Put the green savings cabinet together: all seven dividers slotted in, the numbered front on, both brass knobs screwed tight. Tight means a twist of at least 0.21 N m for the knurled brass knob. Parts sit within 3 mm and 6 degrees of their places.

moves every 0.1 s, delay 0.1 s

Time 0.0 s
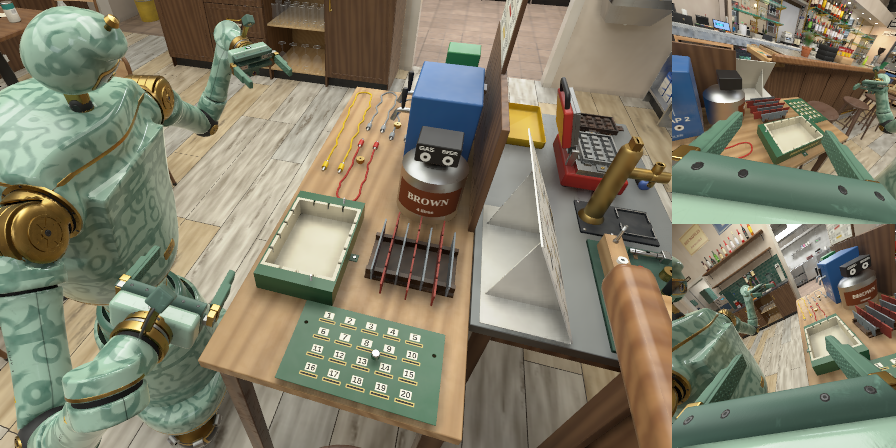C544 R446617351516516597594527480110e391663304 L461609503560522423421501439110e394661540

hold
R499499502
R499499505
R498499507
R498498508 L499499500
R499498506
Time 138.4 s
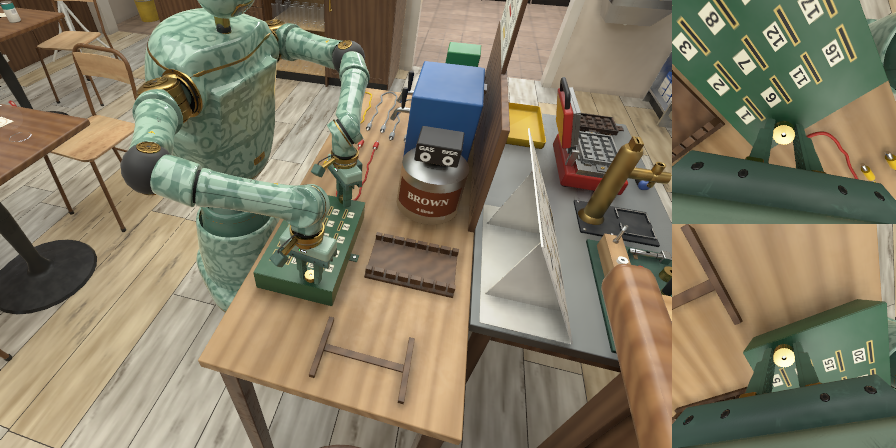C544 R486676388500600499411501545026e416603397 L508676456501600499462501592026e511604527

R499499502500518500500 L500499502500517499500
R500499502500518500500 L500499502500517499500
R500499502500517499500 L500499501500517499500
R499499502500517499500 L500499501501517499500
R499499502501517499500 L500499501501518499500
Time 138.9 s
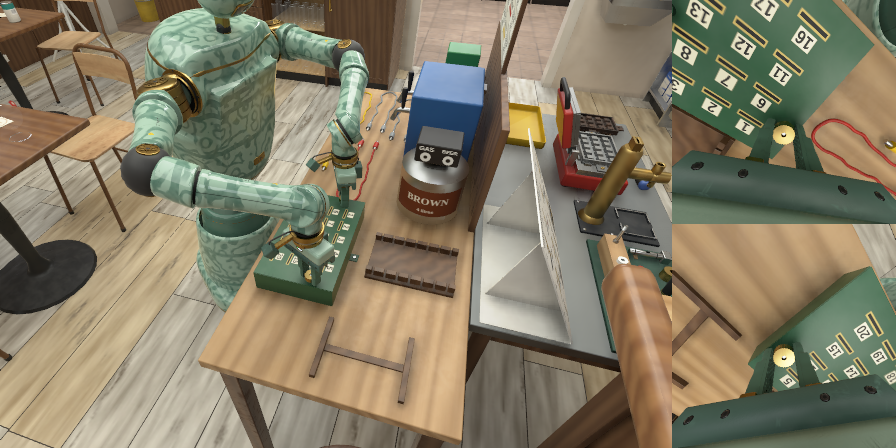C544 R486676388500600498431501572026e416604396 L508676456501600499494501600026e511604527

R500499502501517500500e500499500 L500499501500518499500
R500499502500518500500 L500499501500517499500
R500499502500517500500 L500499501500517499500
R500499502500517500500 L500499501500517499500
R500499502500518500500 L500499501500517499500
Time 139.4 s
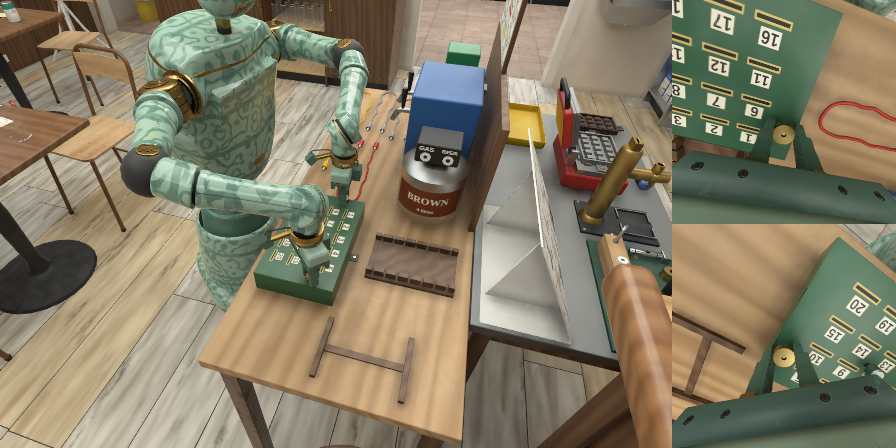C544 R486676388500600498458502591026e416605396 L508676456502600499527500596026e511603527

R500499502500517499500 L500499501500517500500
R500499501500517499500 L500499501501518500500
R500499501501517500500 L500499501501518499500
R500499501501517500500 L500499501500517499500
R500499501500518499500 L500499501500517499500
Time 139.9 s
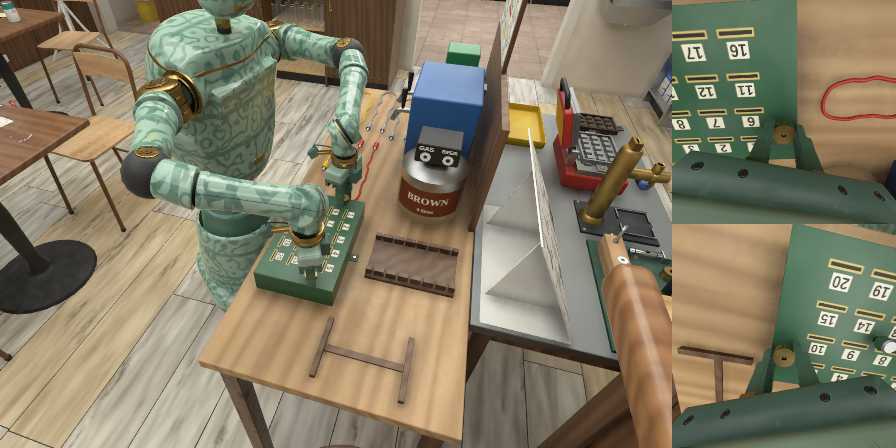C544 R486676388500600498491502600026e416606396 L508676456502600499558500582026e511603527

R500499501500518499500 L500499501501517500500
R500499501500517500500 L500499501501517499500
R500499501500513500500 L500499501500513499500
hold
hold
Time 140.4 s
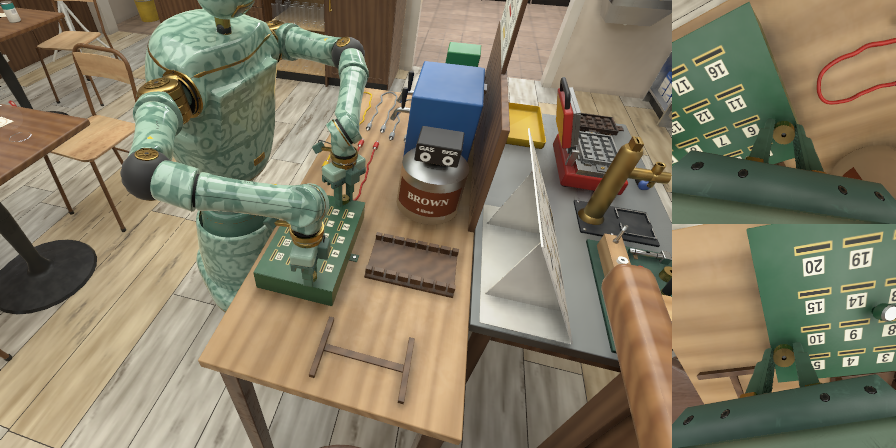C544 R486676388500600498522502597026e415607396 L508676456502600499580499560026e511602527

L500499501500500500500
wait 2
R500499501500500500515 L500499501500500499514
R500499501500496500511 L500500501500496499511
R499499501500478500500e500494501 L499500500499477500500
R499499500500458500500 L499500500499457501500
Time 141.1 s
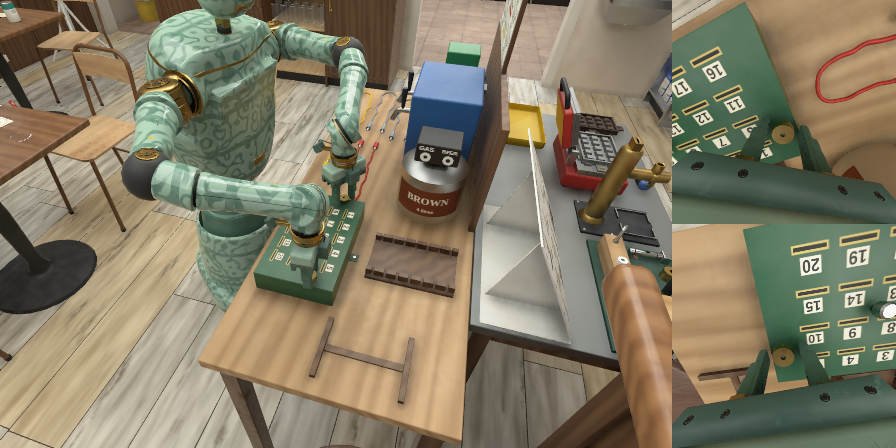C544 R487676389500600498521502598037e416606396 L508676456503600499579499562040e511602527

R499499500500449500500 L499499501499448501500
R500500500499448501500 L499500501499447501500
R500500500499447501500 L500499500499446501500e502506501
R500499501499447500500 L500499500499446501500
R499499501500448500500 L499500500499446501500
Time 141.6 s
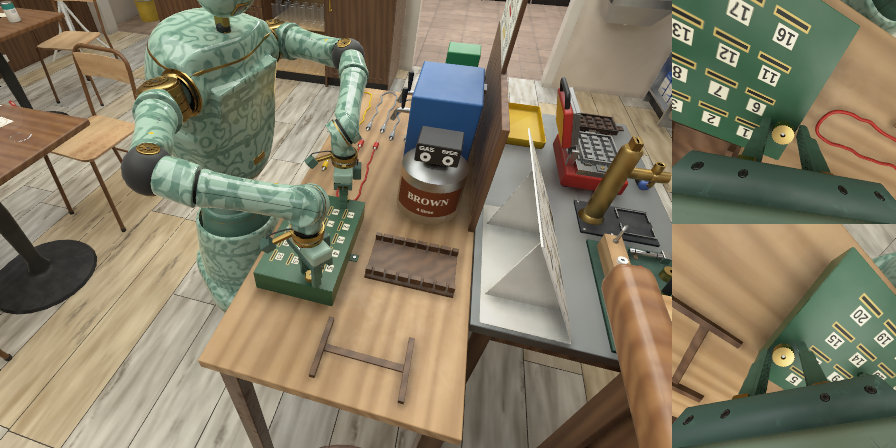C544 R486676389500600498435501576037e416604397 L508676456502600499498501600037e511603527

R499499500500448501500 L500500501499446501500
R500499500499447501500 L500499501499446501500
R500499500499447500500e501493501 L500499500499447500500
R499499501499447500500 L499499500500446500500
R499499500499448500500 L499499500499446501500
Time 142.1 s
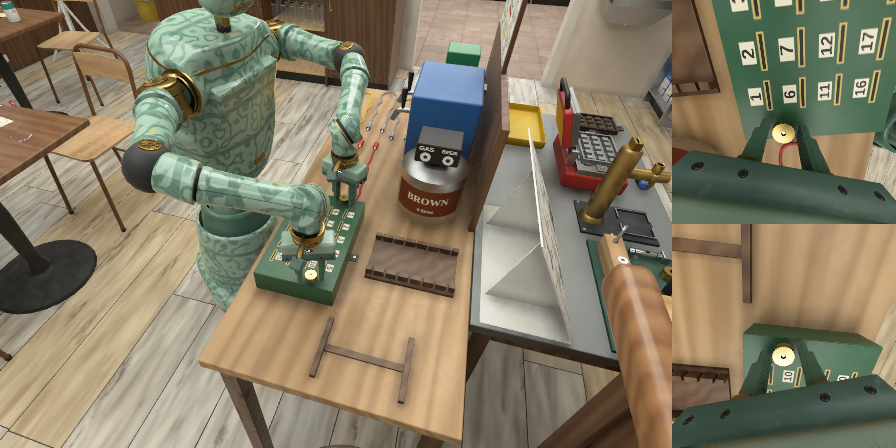C544 R486676388500600498401500486037e417602397 L508676456502600499413502549037e512606528

R500500500500448501500 L500500501499447501500
R500500501500447501500 L500500501499447501500
R500499501499447500500 L500499500499446500500
R499499500499447500500 L499499500499445501500
R499499500499447500500 L499500500499446501500e502509502
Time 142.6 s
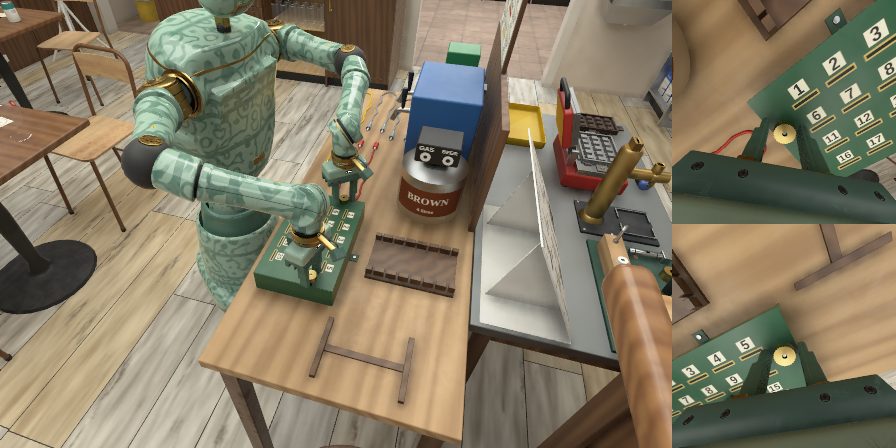C544 R486676389500600498458498409037e417600397 L508676456501600498412500452037e512608528

R500499500500447501500 L499500500499446501500
R500499500500448501500e502493502 L500499501500447501500
R500499501499448500500 L500499501500447501500
R500499501499447500500 L499499501499446500500
R499500500500448501500 L500500500499446500500
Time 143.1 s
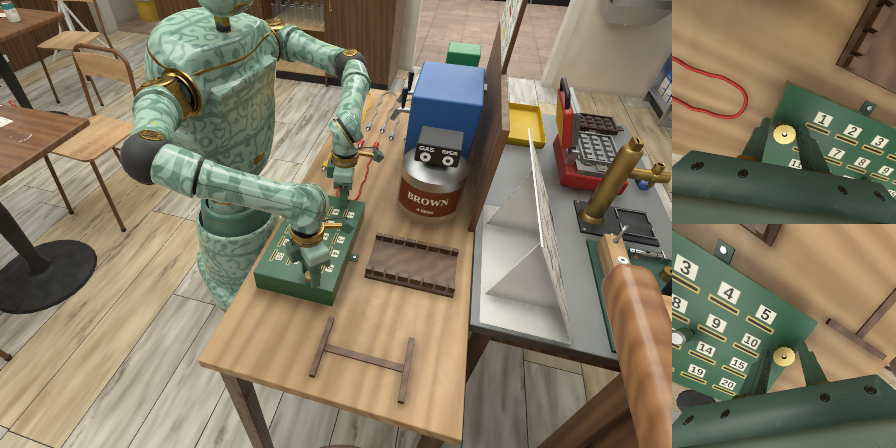C544 R486676388501600498555498417037e418598398 L508676456501600498497498400037e513611529

R500499500500447501500 L500500500499445501500e502511502
R500499500499447500500 L499500500499447501500
R500500501499447500500 L500499501500446501500
R500499501499451501500 L500499500499446501500
R499499501500469501500 L499500500499446501500
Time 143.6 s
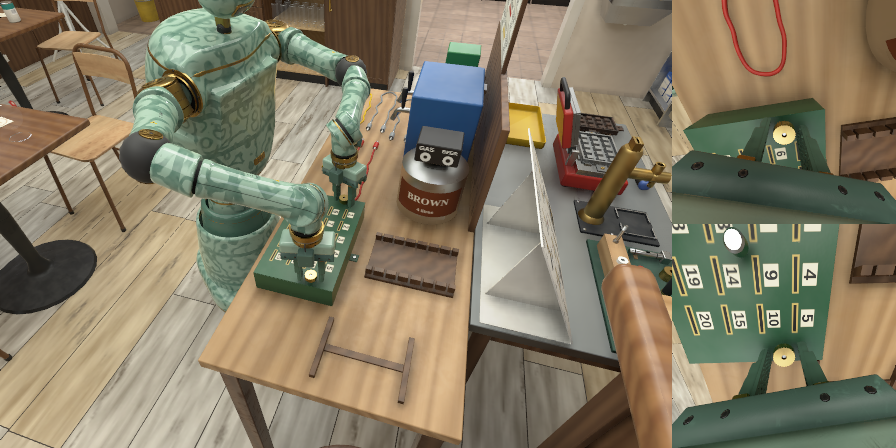C544 R487676388501600498600499501037e417598398 L508676456502600498584497445037e513616529

L500500501499450501500
R499499500500499500500 L500500501500469500500
L499499500500489500500
L499499500
hold
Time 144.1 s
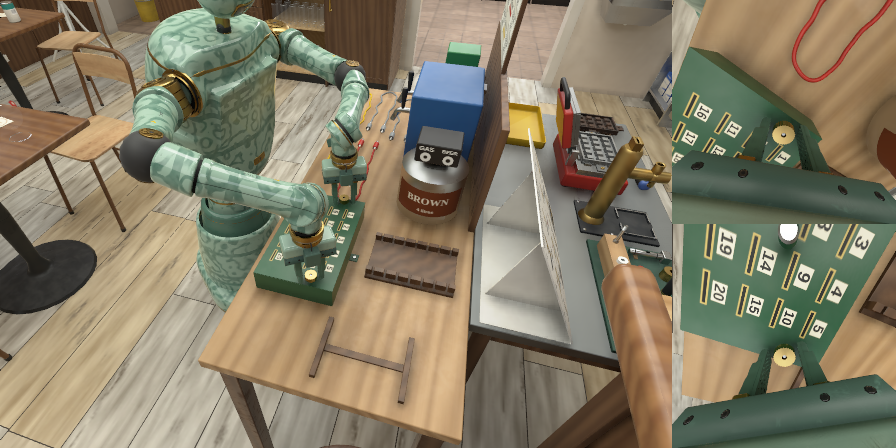C544 R486676388501600498596500529037e418597398 L508676456502600498599498512037e513619529

R500500501500500500481 L500499501500501500481
hold
hold
hold
R500500500500504500500 L499498500500503500500
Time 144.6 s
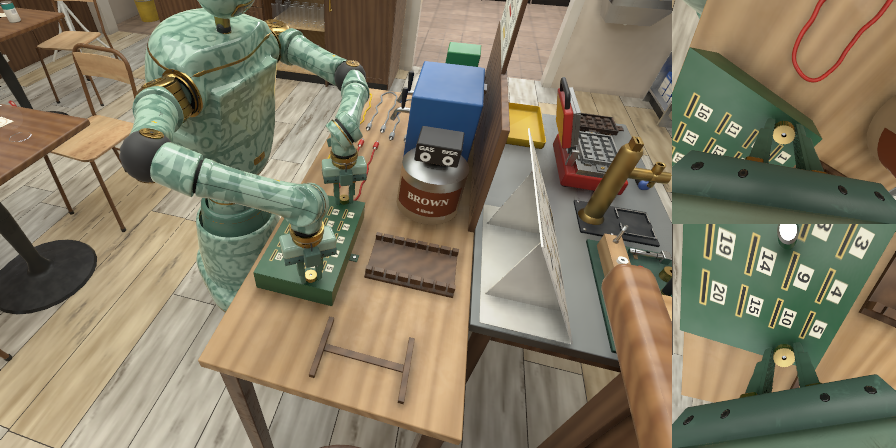C544 R486676389501600498596500528026e418597398 L508676456502600498599498511026e513619529

R500500500500522500500 L499499500500521499500
R500500500500541499500 L499499500501541499500
R500500500501550499500 L499499500501550499500
R499500500501552499500 L499499500501552498500
R499500500501552499500 L499499501501551498500
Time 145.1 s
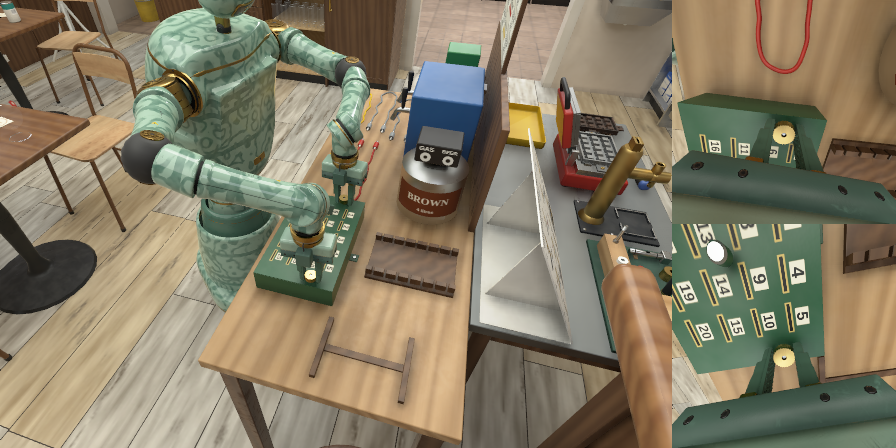C544 R487676389500600498595499468026e418598398 L508676456501600498588498453026e513617529

R499500501500552498500 L499498501501552498500
R499500501500552498500 L499498501501551498500
R499500501500552499500 L499498501501551499500
R498500501501552499500 L499498501501551499500
R498500501501551499500 L498498501501551499500
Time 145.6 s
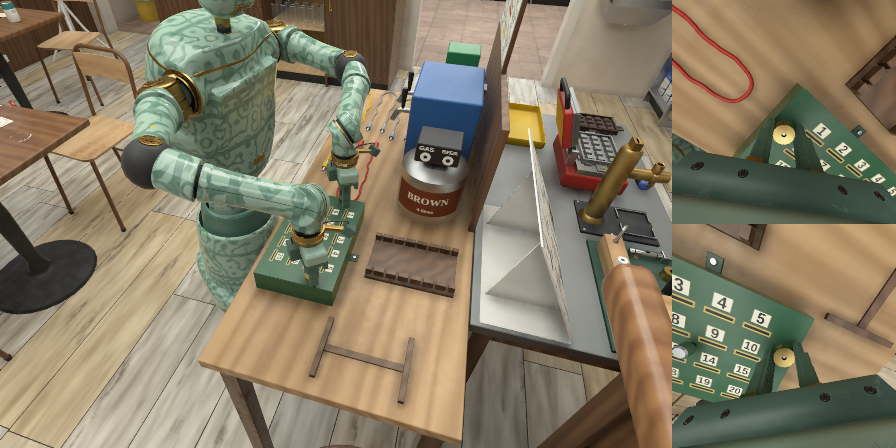C544 R487676388500600498525498403026e417600397 L508676456501600499509498400026e513612529

R498500501501552499500e500499500 L498498501501551499500
R498500501501550499500 L498498501501549499500
R498500502501537500500 L498498501501537499500
R498500502501524500500 L499498501501524499500
R498500502501518500500 L499498502500518499500
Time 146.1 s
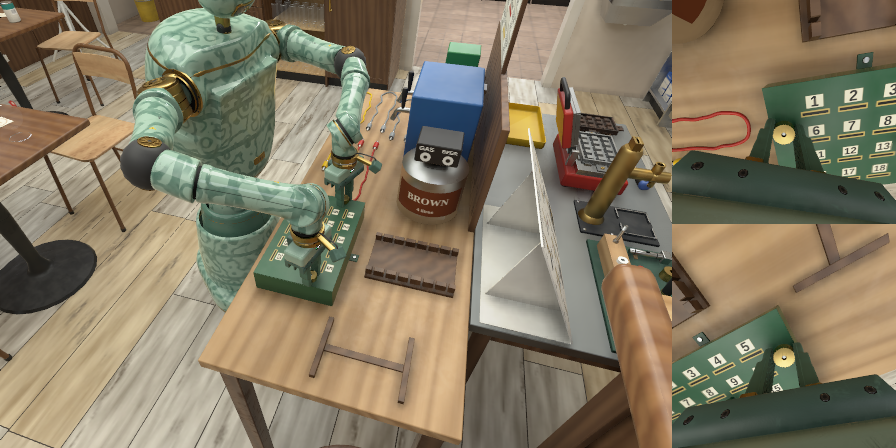C544 R487676388501600498445498417026e417601397 L508676456502600499433500425026e512609528

R498499502501517500500 L499498502500517499500
R498499502501517500500 L499499502501517500500
R498499502501517500500 L499499502501516500500
R498499502501517500500 L499499502501516499500
R498499502501517500500 L499498502501517499500
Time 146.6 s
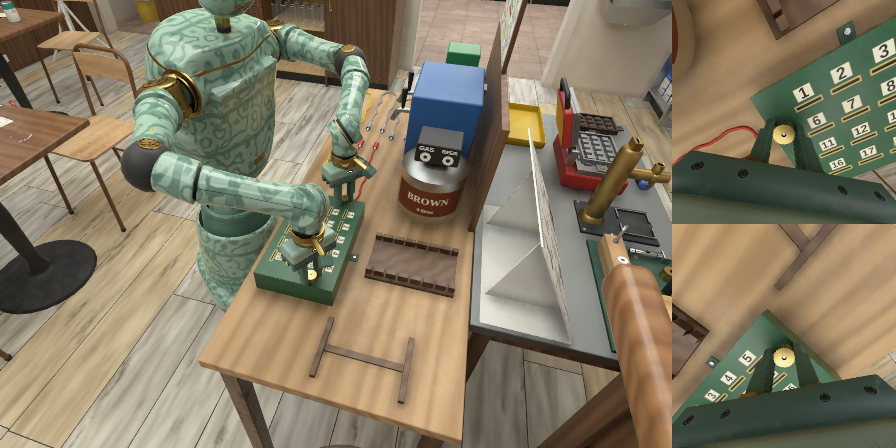C544 R487676388500600498421499439026e417602397 L508676456502600498413501451026e512608528

R499499502501517499500 L499499502501517499500
R499499502501517499500 L499499502501517499500
R499499502500516500500 L499499502501517499500
R499499502500516500500 L499499502501516499500
R499499502501513499500 L499499502501516499500
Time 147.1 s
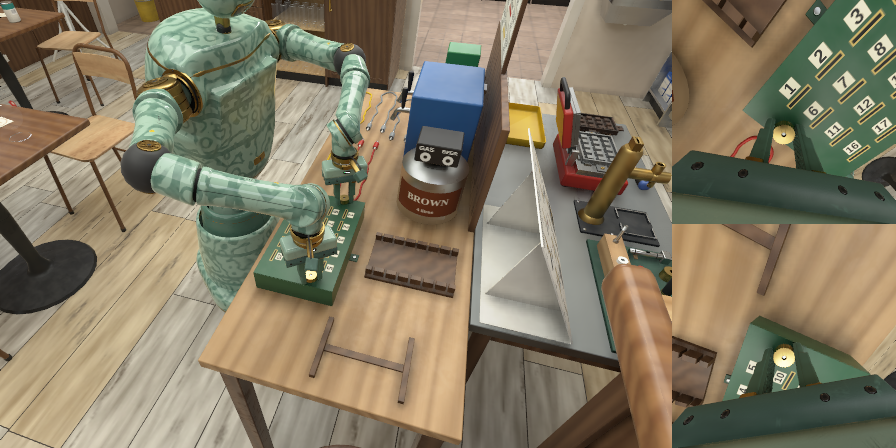C544 R487676388500600497405499468026e417602397 L508676456502600498402501482026e512607528

R499499502501509499490 L499498502501517499500
R499499502500507500500 L499498502501517499500
R499499502500507500500 L499498502501516499500
R499499502500507500500 L499498502501516499500
R499499502500507500500 L499498502500516499500
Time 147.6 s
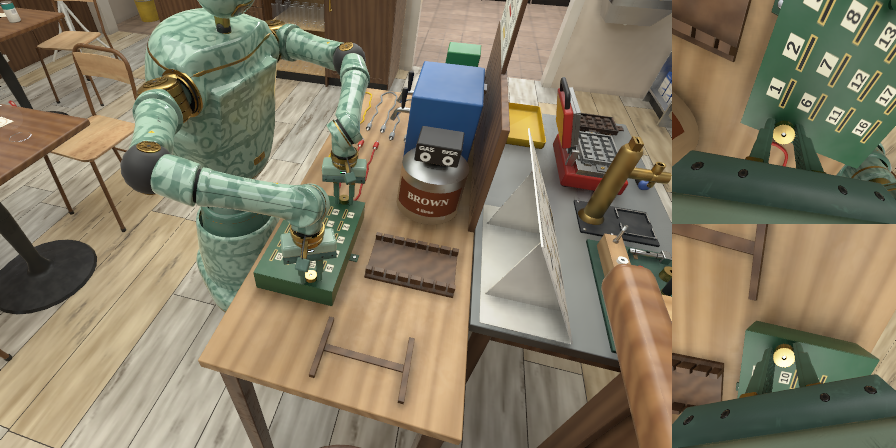C544 R487676388500600498401500485026e416603397 L508676456502600499401502514026e512606528

R499499502500508500500 L499498502500513499500
R499499502500508499500 L499498502500509499500
R499499501500500500500 L499499501500500500500
hold
hold
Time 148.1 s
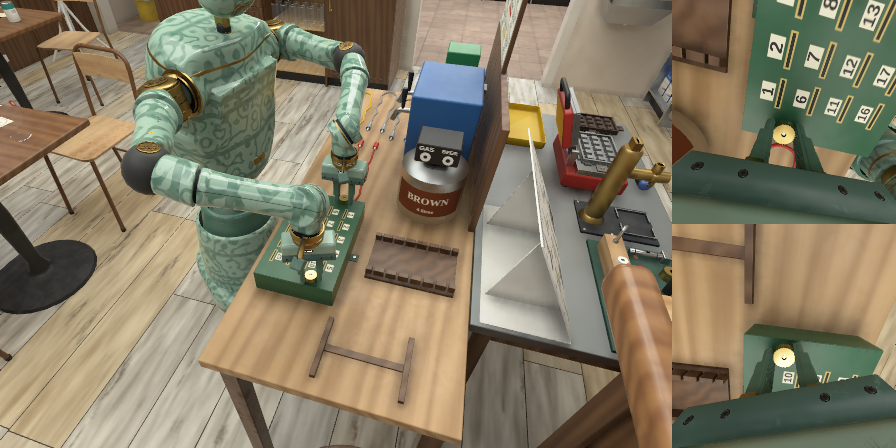C544 R487676388500600497400500493026e416603397 L508676456502600499404502528026e512605527

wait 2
R499499501500501500500
R499499501500509500500
R499499501500518500500
R499499501500523500500
R499499501500523499500
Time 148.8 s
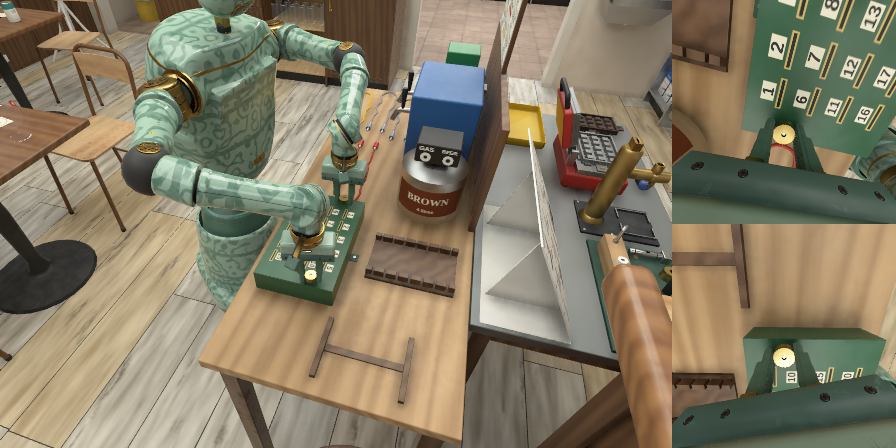C544 R486676388500600497401500510026e416604397 L508676456502600499404502528026e512605527

R499499501500498500500 L499499501500500500500
hold
hold
hold
hold
R499499501500505500500 L499499501500506500500
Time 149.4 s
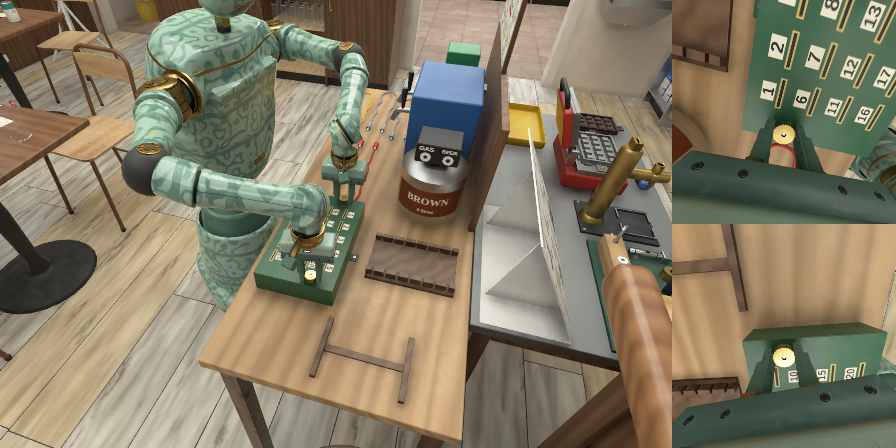C544 R486676388500600497401500514026e416604397 L508676456502600499404502528026e512605527

R499499501500510500500 L499499501500511500500
R499499501500508500500 L499499501500508500500
hold
hold
L499499501500500500514
L499499501500500500511
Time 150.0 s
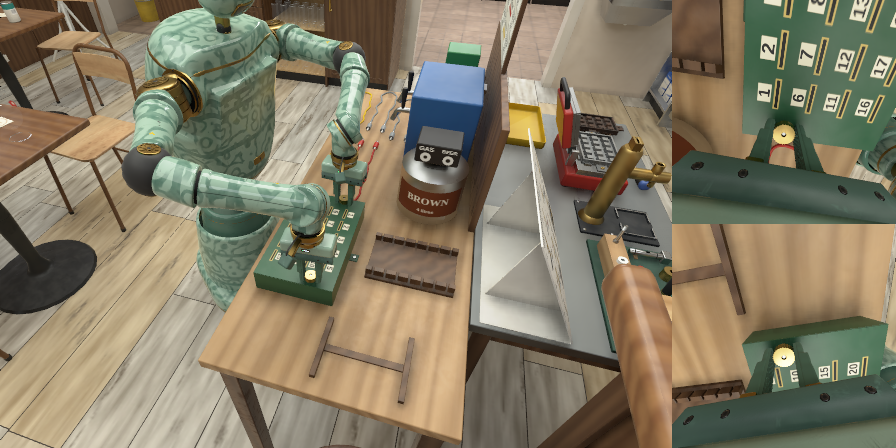C544 R486676388499600497402500522026e416604396 L508676456501600498407502537026e512605527

hold
hold
hold
hold
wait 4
L500499500500500500481
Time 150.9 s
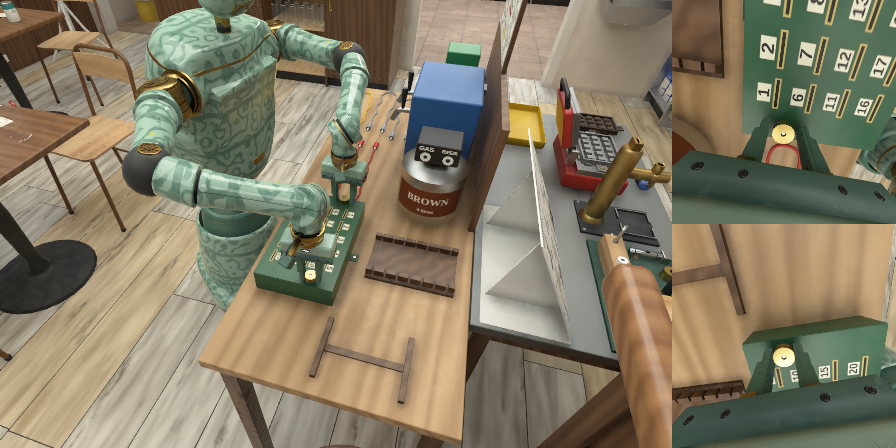C544 R486676388499600497403500522026e417604397 L508676456501600498407502537037e512605528

hold
hold
hold
R499499500500505499500 L499499500500503499500
R499499500500512499500 L500499500500508499500
R499499500500514500500 L500499500500512499500
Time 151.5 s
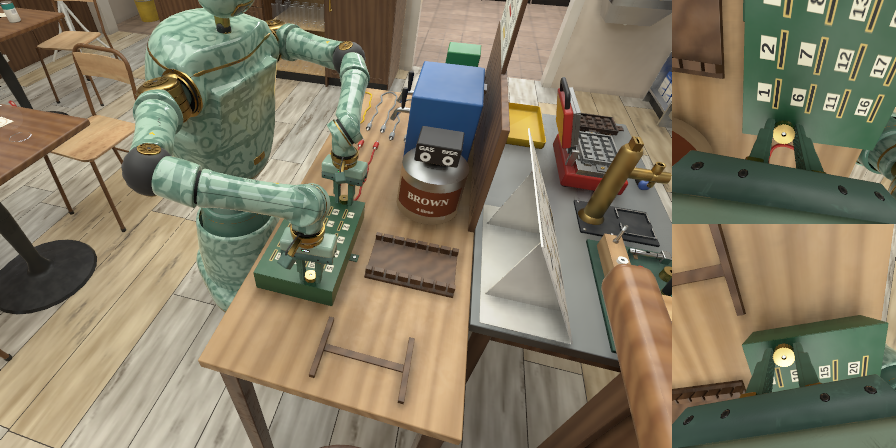C544 R486676388500600497403500524026e416604396 L508676456501600499408502539026e512605527

L500499500500513499500
L500499500500510499500
L500499500500506500500
hold
hold
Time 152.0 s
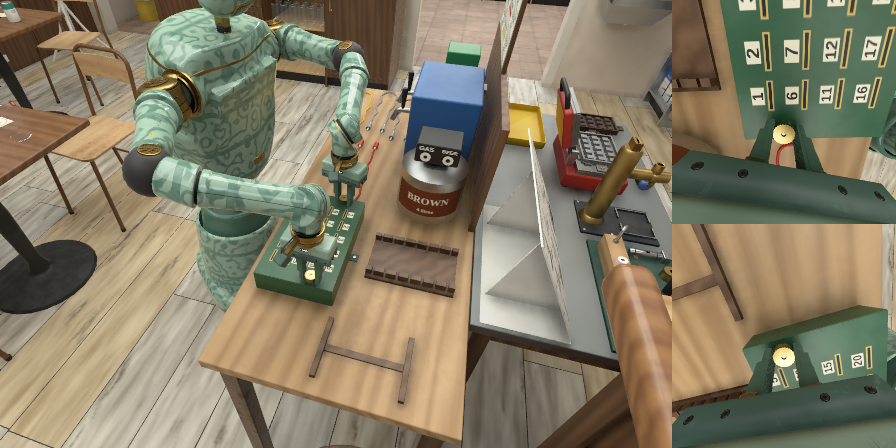C544 R486676388499600497406500535026e416605396 L508676456501600499416502554026e511605527

hold
hold
R499499500500507499500 L500499500500506499500
R499499500500512499500 L500499500500511499500
R499499500500514500500 L500499500500513499500
R499499500500513500500 L500499500499513499500
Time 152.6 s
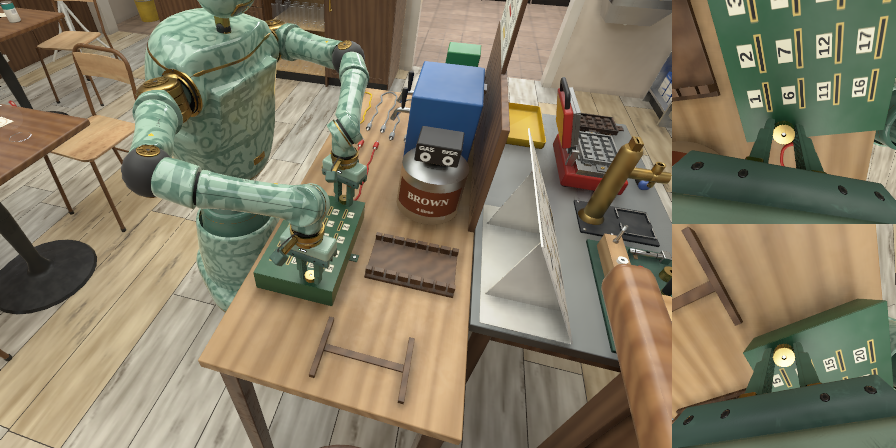C544 R486676388500600497411501545027e416605396 L508676456501600499422502562027e511605527

R499499501500508500500
R500499501 L500499501500503500500
hold
hold
hold
R500499501500507500500 L500500500500508499500
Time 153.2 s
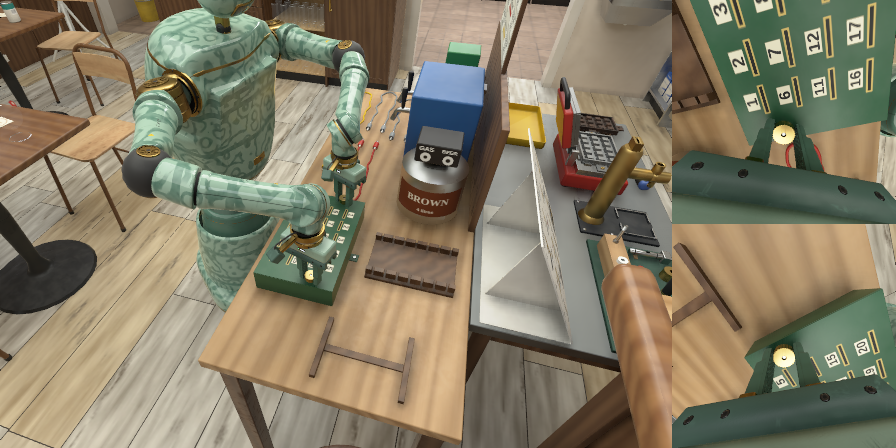C544 R486676388499600497415501553027e416605396 L508676456501600499428502569027e511604527

R500499501500513499500 L500500500500515499500
R499499500500515499500 L500499500500518499500
R499499500500516500500 L500499500500518499500
R499499500500516500500 L500499500500518500500
R500499501500514499500 L500500500500518500500
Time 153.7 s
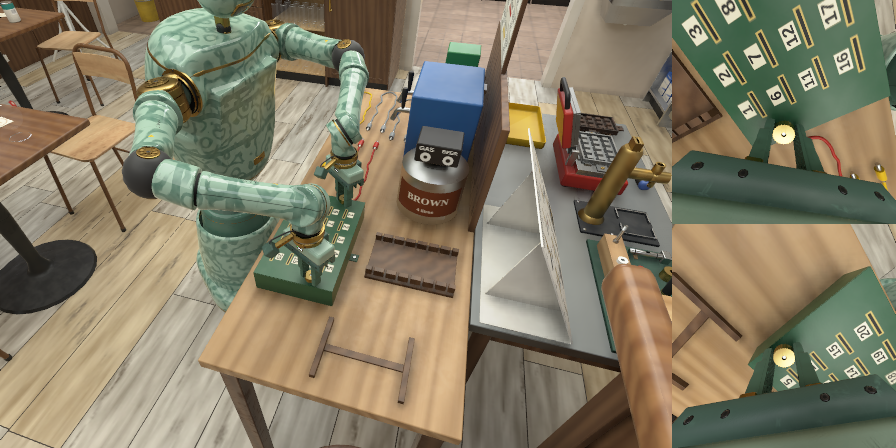C544 R486676388499600498431501572027e416606396 L508676456502600499449502586027e511604527

R500499500500510499500 L500500500500517499500
L500500500500516499500
L500500500499511500500
hold
hold
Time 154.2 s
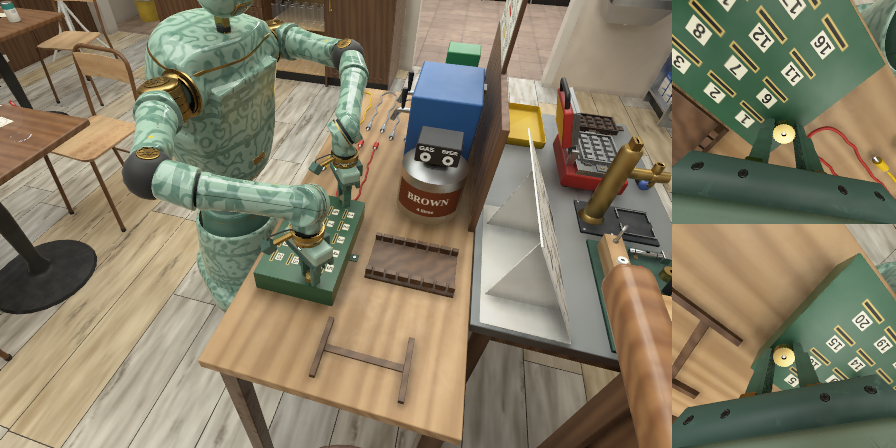C544 R486676388500600498438502579026e416606396 L508676456501600499472502596027e511603527

hold
hold
R500499500499501500518 L500499500500501499518
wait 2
R499499501500500500500 L499500500
R499495501 L499495501
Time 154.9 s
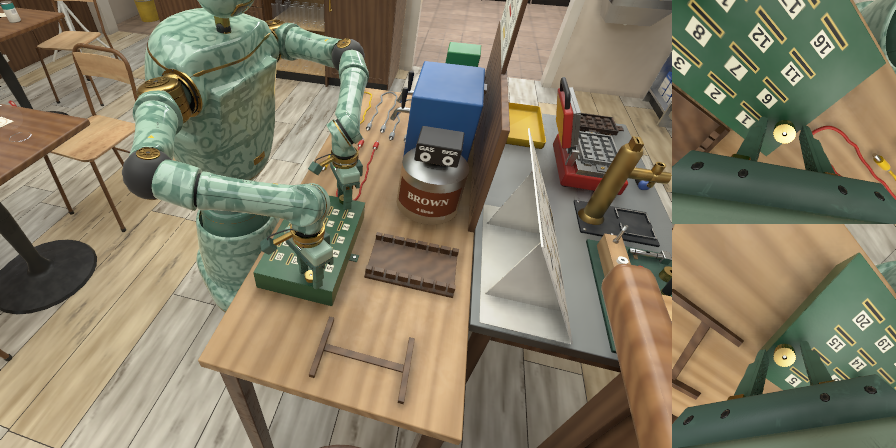C544 R486676388499600497439502579044e416606396 L508676456502600499473502596045e511603527

R499489500 L500487502500499501500
R499479501498500498500 L500477502498499500500
R498468502495500495500 L499468503494500498500
R497465503492500492500 L498466504489500495500
R496470503490500489500e475490497 L498470504486499493500
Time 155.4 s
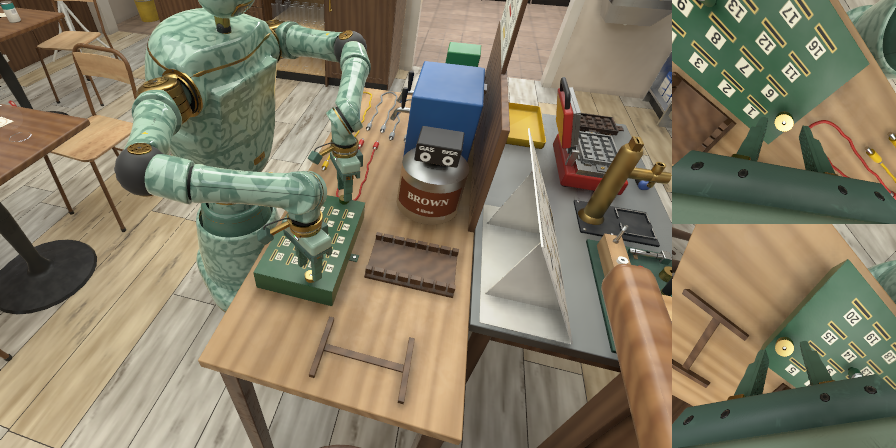C544 R486667388503600494439507579044e413603396 L508667456503600495472506596045e513597530

R496476503488500488500e475492498 L498476504485500493500
R496478502488500488500 L499478504485500493500
R496478503489500488500 L498478505485500494500
R496479504489500488500 L497479505485500494500
R497482503490500490500 L498482504487500494500
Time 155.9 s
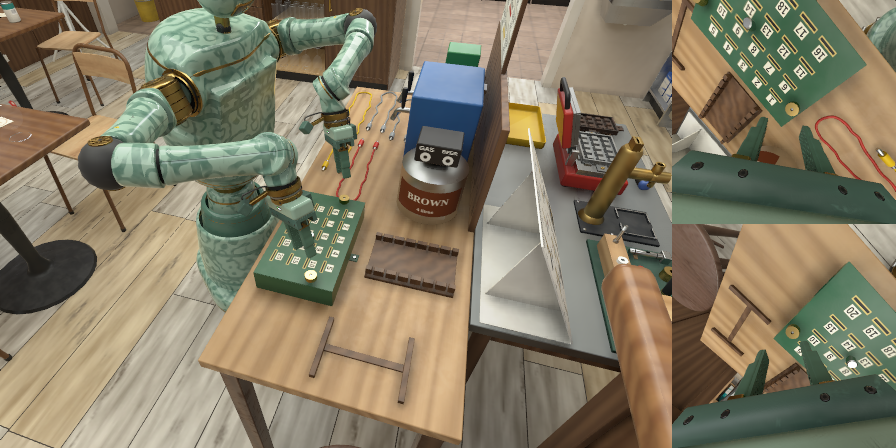C544 R484653390525593473444537574044e399600395 L507653459515593467475536590045e520589545

R498487502493500493500 L498488503491500496500
R499493501497500496500 L499493501495500498500
hold
hold
hold
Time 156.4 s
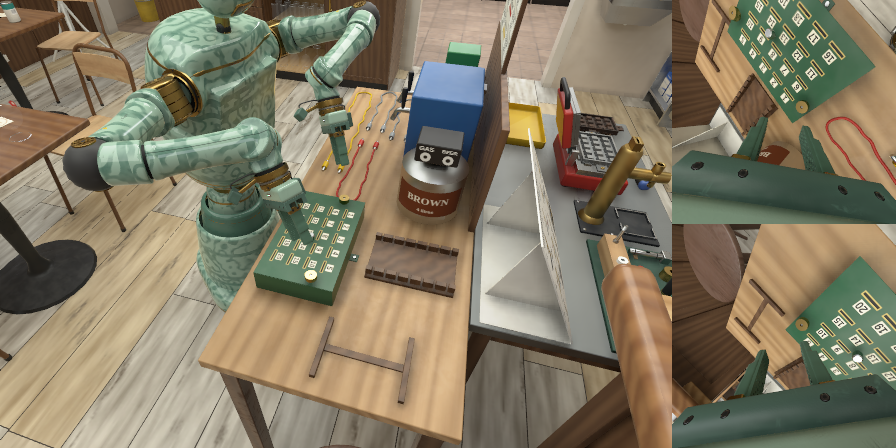C544 R484647391536586463449551569044e394600395 L507647460521586453477551583045e523586551

hold
hold
hold
hold
hold
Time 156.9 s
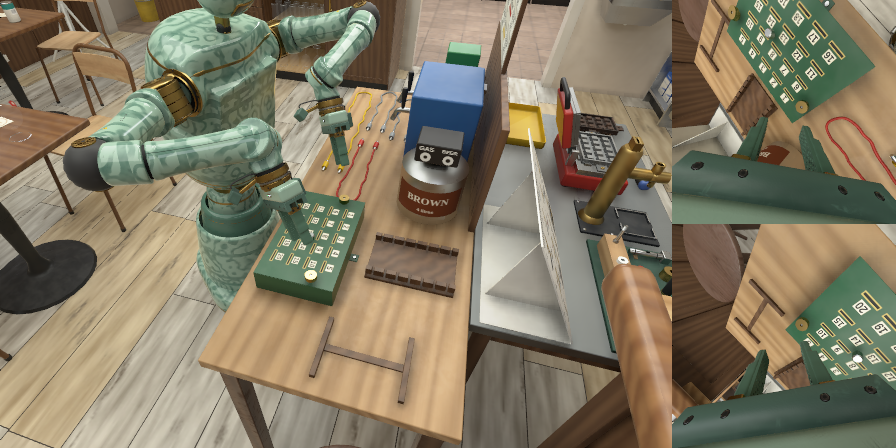C544 R484647391535586463449551569044e394600395 L507647460521586453477551583045e523586551

hold
hold
hold
hold
hold
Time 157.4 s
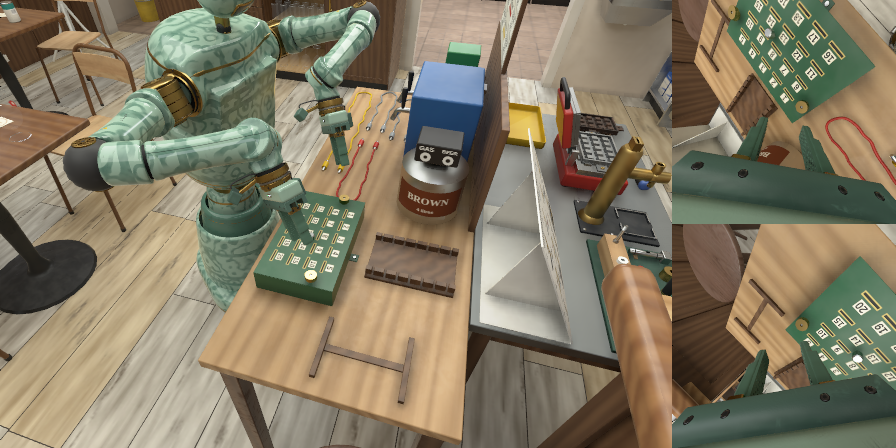C544 R484647391535586463449551569044e394600395 L507647460521586453477551583045e523586551

done
